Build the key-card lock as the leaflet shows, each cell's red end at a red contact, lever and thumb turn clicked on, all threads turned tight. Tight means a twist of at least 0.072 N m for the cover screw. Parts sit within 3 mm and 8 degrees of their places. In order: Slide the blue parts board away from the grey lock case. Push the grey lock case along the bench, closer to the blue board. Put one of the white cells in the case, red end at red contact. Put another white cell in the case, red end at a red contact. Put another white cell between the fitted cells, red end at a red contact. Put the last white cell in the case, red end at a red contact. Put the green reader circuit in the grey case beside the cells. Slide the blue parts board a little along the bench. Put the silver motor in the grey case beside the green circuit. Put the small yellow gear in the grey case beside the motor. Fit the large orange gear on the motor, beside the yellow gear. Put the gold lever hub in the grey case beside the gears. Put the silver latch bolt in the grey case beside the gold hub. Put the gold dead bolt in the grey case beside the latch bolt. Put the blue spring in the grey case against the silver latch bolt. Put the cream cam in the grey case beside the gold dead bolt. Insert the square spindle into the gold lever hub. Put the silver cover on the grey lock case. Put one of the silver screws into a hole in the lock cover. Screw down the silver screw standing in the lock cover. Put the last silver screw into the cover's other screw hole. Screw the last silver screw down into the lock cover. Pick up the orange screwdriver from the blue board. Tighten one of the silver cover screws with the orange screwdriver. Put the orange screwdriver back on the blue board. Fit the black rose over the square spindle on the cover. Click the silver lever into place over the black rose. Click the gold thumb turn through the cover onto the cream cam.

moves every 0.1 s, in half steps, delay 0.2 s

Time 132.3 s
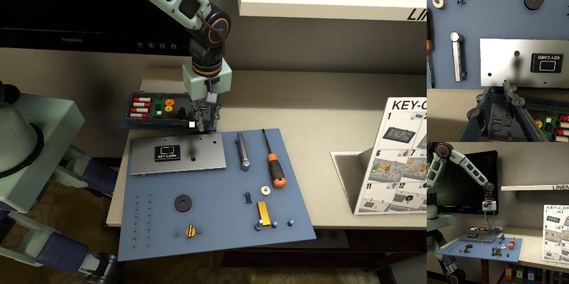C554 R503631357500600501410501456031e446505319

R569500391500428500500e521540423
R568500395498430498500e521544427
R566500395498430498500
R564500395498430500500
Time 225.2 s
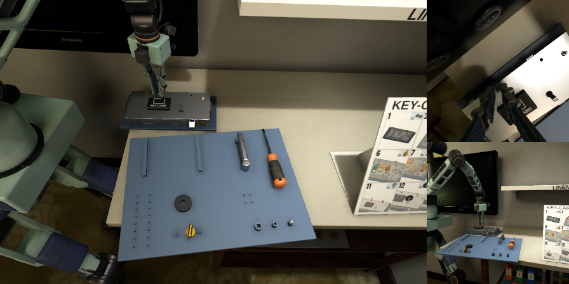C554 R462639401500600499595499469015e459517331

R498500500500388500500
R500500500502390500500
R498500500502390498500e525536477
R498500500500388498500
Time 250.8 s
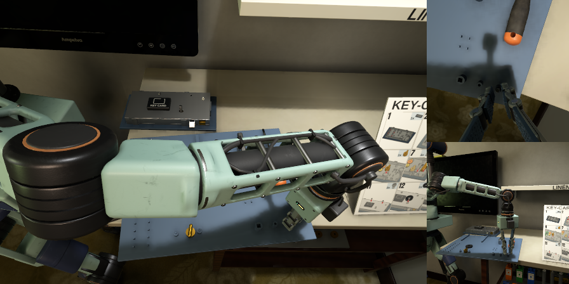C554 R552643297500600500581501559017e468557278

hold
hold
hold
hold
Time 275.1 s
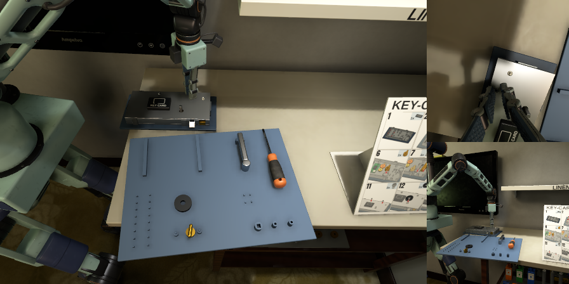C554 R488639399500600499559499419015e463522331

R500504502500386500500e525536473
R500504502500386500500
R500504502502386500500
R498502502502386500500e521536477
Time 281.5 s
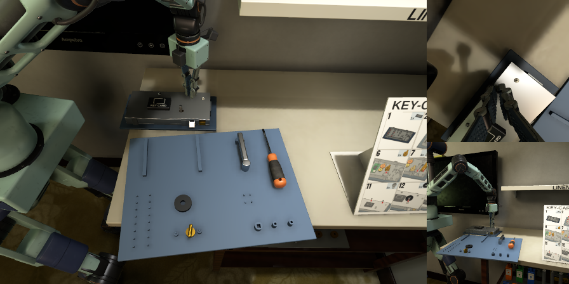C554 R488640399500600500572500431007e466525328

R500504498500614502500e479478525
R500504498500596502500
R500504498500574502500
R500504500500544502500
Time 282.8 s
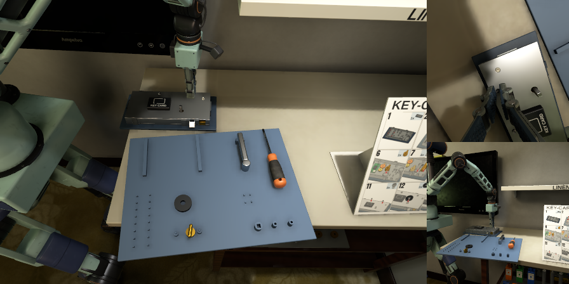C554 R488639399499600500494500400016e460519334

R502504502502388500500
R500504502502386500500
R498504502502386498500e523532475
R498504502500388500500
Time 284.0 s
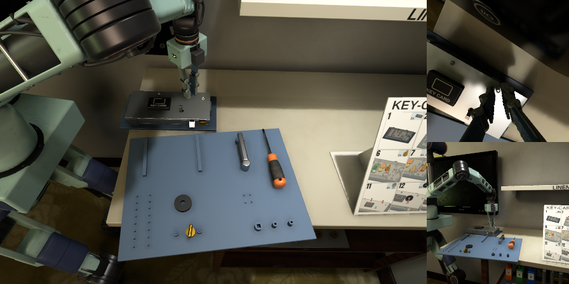C554 R488639399501600499562500578015e474538319

R500502500500434498485
R500504500500488498500
R500504500500544500500e498494504
R500504500500584502500
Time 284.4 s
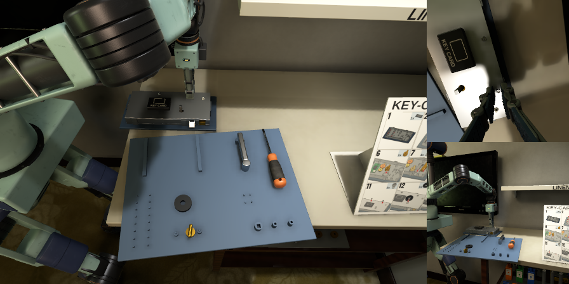C554 R488639399501600500499500600013e476543316

R500504500500604502500
R500504498500612502500e487470515
R500504498500614502500
R500504498500616502500e485472519
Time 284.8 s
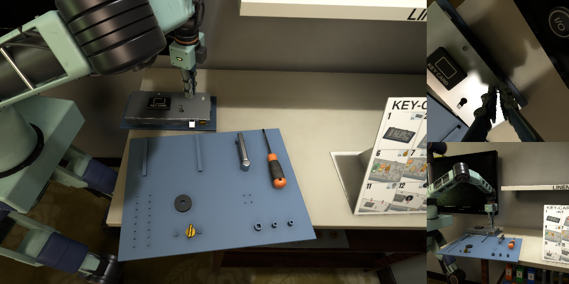C554 R488640399501600500549499587008e474539318

R500504498498616502500
R500504498498616502500e483472521
R500504496498616502500
R500504496500616502500
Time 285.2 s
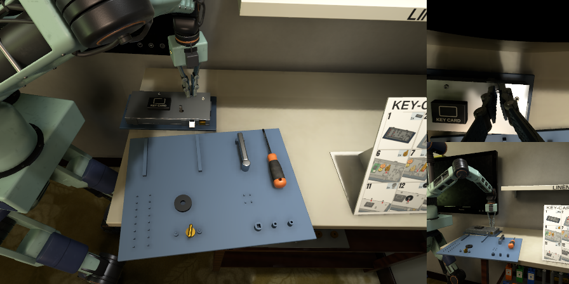C554 R488640400501600500598499520008e471532322

R500504496500614502500e481472521
R500504496500614502500
R500504498500616502500e481476525
R500504498498616502500
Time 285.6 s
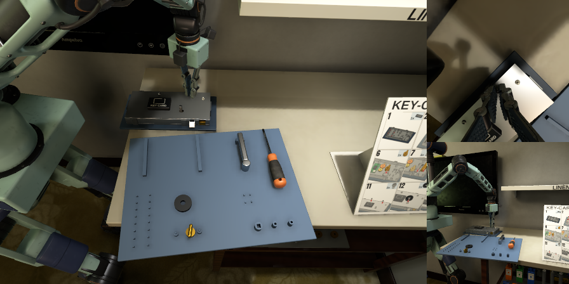C554 R488640399500600500579500439008e466526327

R500504498500612504500
R500504498500596502500
R500504498500576502500e487490515
R500504500500544502500
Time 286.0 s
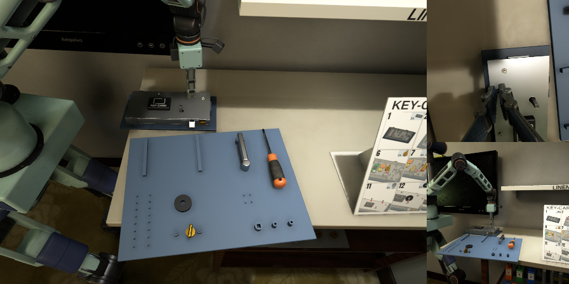C554 R488640399500600500507500400007e461519333

hold
hold
R500504500500474500510
R500502500500442500507
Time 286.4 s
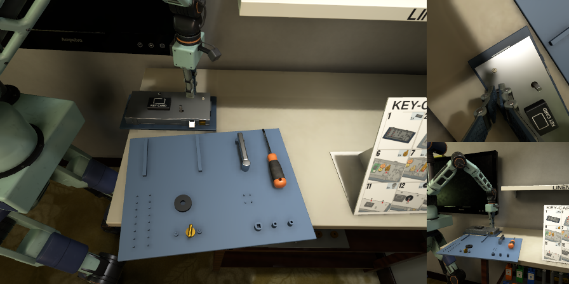C554 R488640399500600500472500404007e459518335

R498502500500416502500
R500504498500396500500e527528471
R500504500502388500500
R500504502502386500500
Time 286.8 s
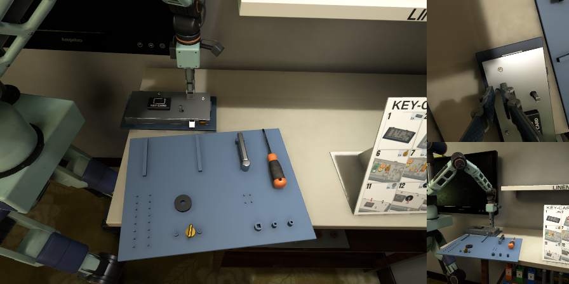C554 R488639399499600499510499401015e461520333

R502504502500386500500e525532475
R500504502500386500500
R500504500502388500500e523534473
R498504502502388500500
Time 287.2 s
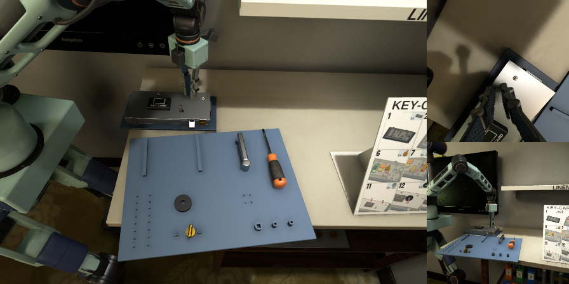C554 R488639399500600499582499443015e467526327

R498502502500388500500e521534477
R498502502500388500500
R500502500500386500500
R500502500500388500500e517534481
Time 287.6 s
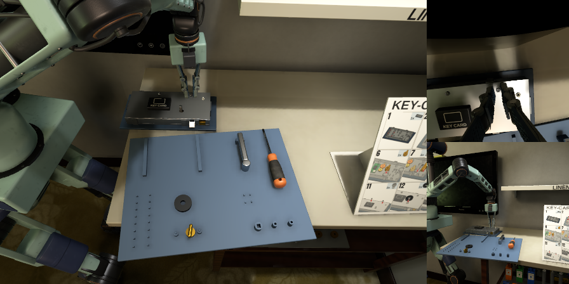C554 R488639399501600499597499525015e471533322

R500502498500388500500
R500502500500390500500
R500502500500408498500e511528486
R502502500502434498485
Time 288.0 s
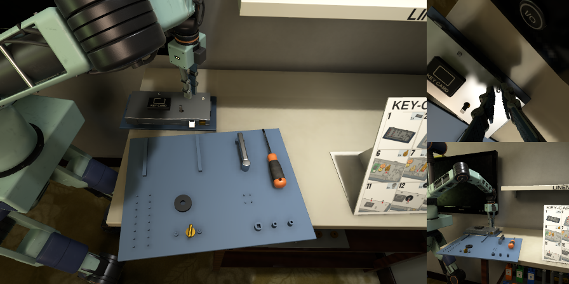C554 R488639399501600500544500590015e475540318

R502504500502488500500
R500504502500544500500
R500504500500584500500e492478512
R500504500500604502500
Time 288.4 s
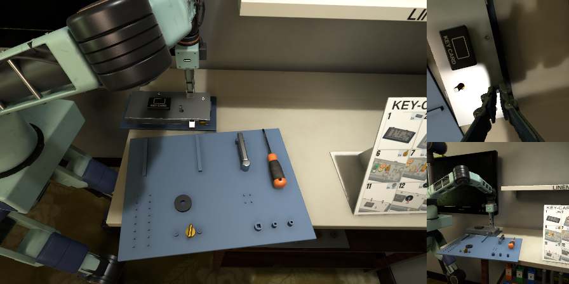C554 R488640399501600501501499600008e476544316

R500504500500612502500e489472518
R500504500500616502500
R500504498500616502500e485470519
R500504498498616502500
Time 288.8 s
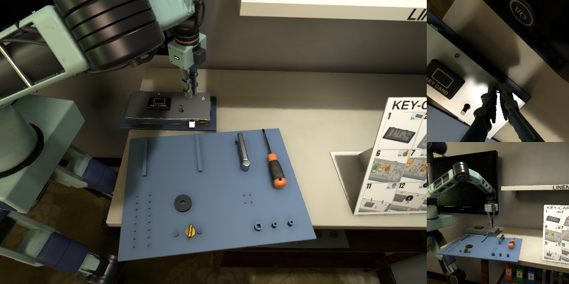C554 R488640399501600500566499575008e474538319

R500504498498614502500e483472523
R500504498498614502500
R500504498500616502500e481472523
R500506498500616502500
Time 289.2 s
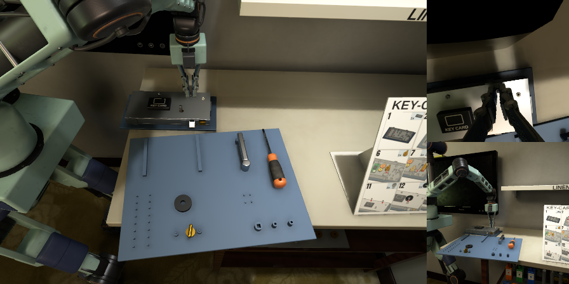C554 R488640399500600499600499498008e470531323

R500506498500616502500e481474525
R500506498498616502500
R500506498500616502500
R500506498500612502500e481480523
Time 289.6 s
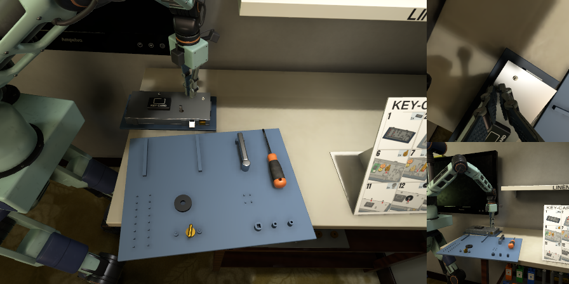C554 R488640399500600500564500423008e466524328

R502506498500596504500
R502506498500576504500
R502506500500544502500
hold
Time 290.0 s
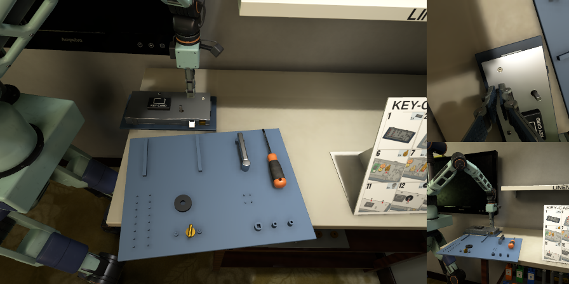C554 R488640399500600500490500400008e461519333

hold
R500504500500474500510
R500502500500442500507
R500502500500416500500e523522475
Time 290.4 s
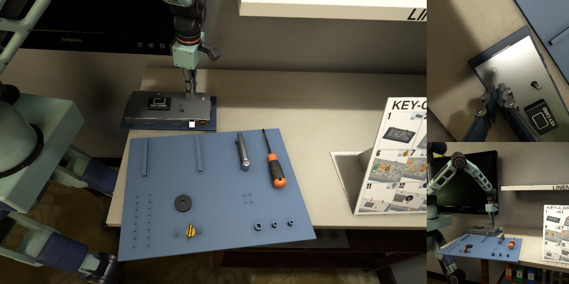C554 R488640399499600500472499404008e460518335

R502504500500398500500
R500504500502388500500
R500504502502386500500e525530473
R500504502500388500500
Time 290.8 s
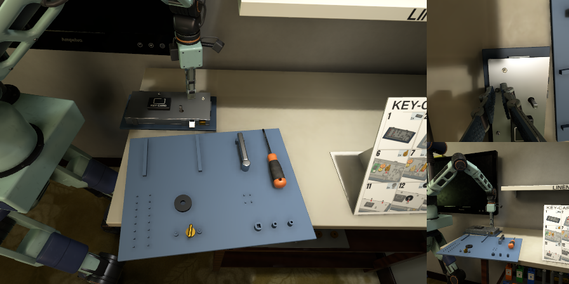C554 R488639399500600499531499405015e463522331

R500504502500388500500e523534475
R500504502502386500500
R500502500502386500500e523536473
R498502500500388500500
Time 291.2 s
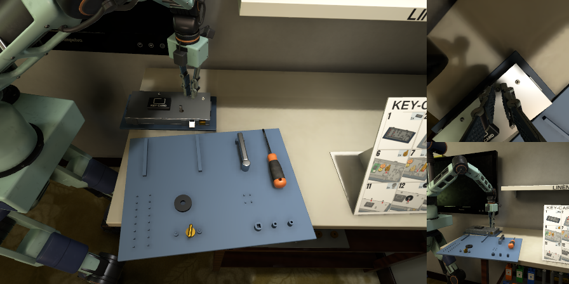C554 R488639399500600498592499461015e468528326

R500502500500388500500
R500502500500388500500e517536481
R500502500500388500500
R500502500500388500500
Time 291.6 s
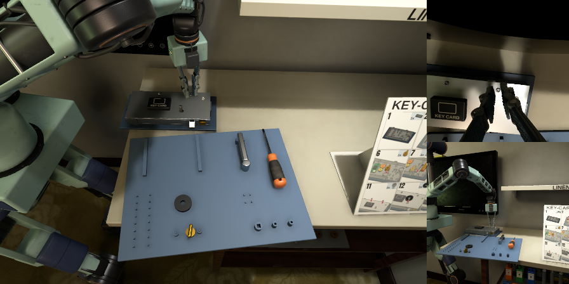C554 R488639399501600499589499545015e472535321

R500502500500390498500e515532483
R500502500502406498500
R500502500502432500485
R500504500500490500500
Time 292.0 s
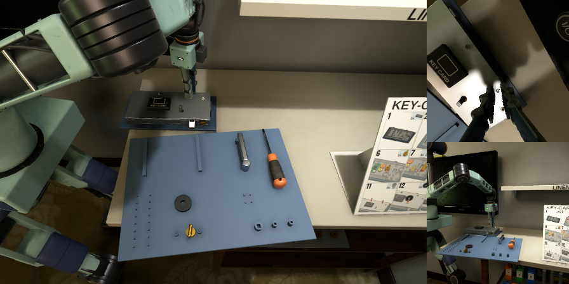C554 R488639399501600500525500597015e476542317

R500506500500546500500e498492508
R500504500500586502500
R500506500500608502500e489474516
R500506500500616502500
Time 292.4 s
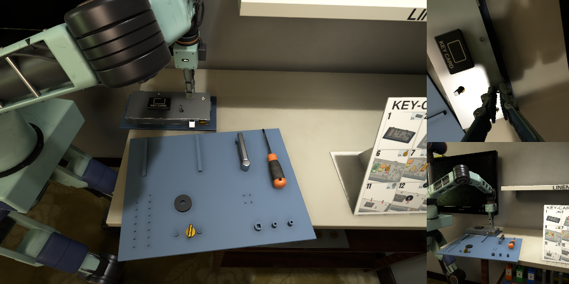C554 R488640399501600500513499599008e476543316

R500506500500618502500e485470517
R500506500498618502500
R498506500498618502500e485470521
R500506500500618502500
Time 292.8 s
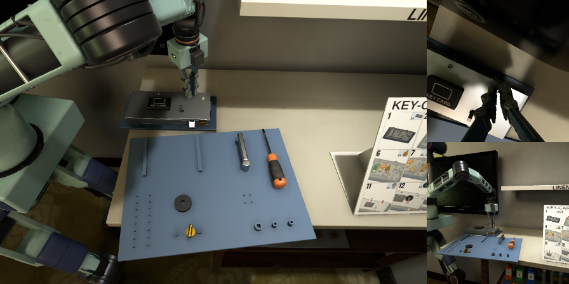C554 R488640399501600500583499556008e473536320

R500506500500618502500e483472519
R500506498500620502500
R500506498500616502500e479472523
R498506498500598502500
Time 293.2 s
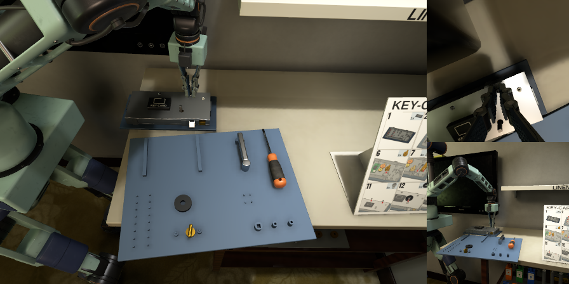C554 R488640399500600499596500473008e469530324

R498506498500578502500
R498506498498544502500e496494510
R498506498498516502500
hold
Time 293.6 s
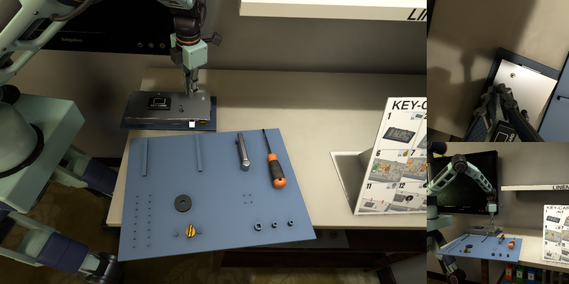C554 R488640399500600500553500415008e465524329

hold
R500506500500526502500
R500506500500552502500
R500506500500572502500
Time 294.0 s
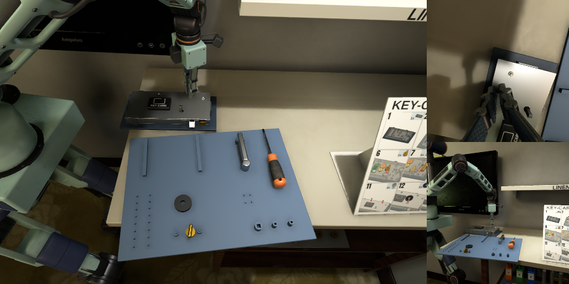C554 R488640399500600499548500412007e465524329

R500506500500584502500e485484519
R498506500500580502500
R498506500500562502500
R498506502500536502500
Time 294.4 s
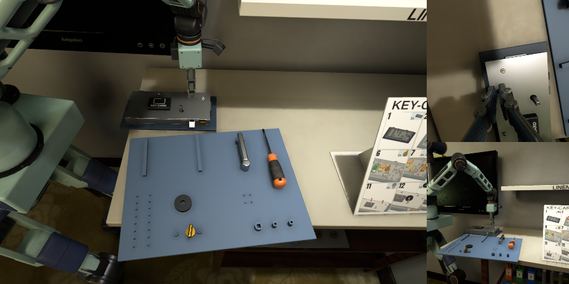C554 R489640399500600500501500400008e462520333

R498506502500514500500
hold
hold
R498506502500500502510
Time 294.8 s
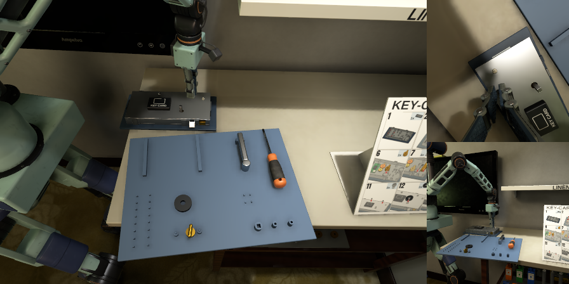C554 R489640399500600500472499404008e460518335

R498506504502500502507
hold
hold
hold
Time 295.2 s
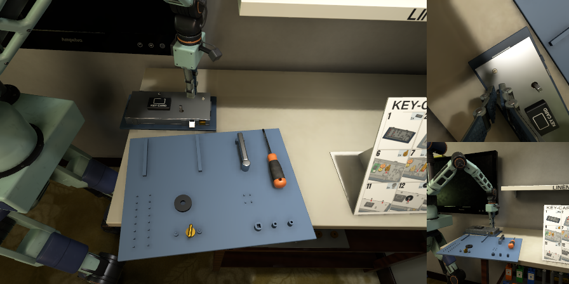C554 R489639399499600500472500404013e460518335

hold
R498476500e494492490
R500450496500496500535e485482479
R517454479500478498500
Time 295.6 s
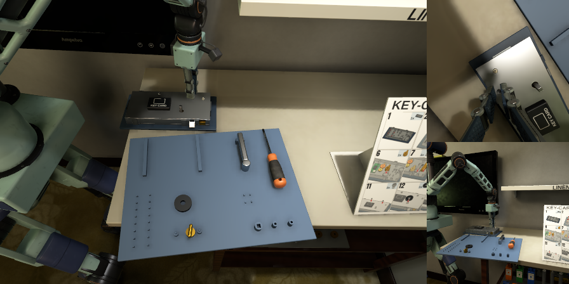C554 R489639399499600500472500404015e460518335

R534478459498456498500
R555496438500430496500
R565502423500412494500
R574504413502404492500e518528411
